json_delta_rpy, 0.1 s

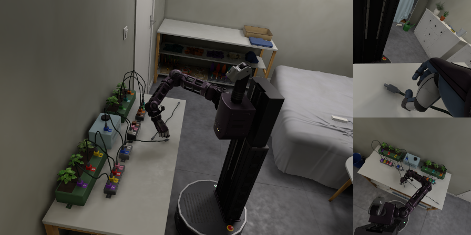R 400 -102 55, -15 -9 -99, -50 87 0, 13, tips 14 21 91, 14 58 91, 5 36 62, -8 33 55, -18 33 50. Base. Camera 642 1143 1075, -19 -80 -57, -98 15 12

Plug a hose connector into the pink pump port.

{"arm": {"position": {"x": -1.2, "y": -0.9, "z": -5.2}, "rotation": {"roll": -0.3, "pitch": 0.5, "yaw": 0.3}}}
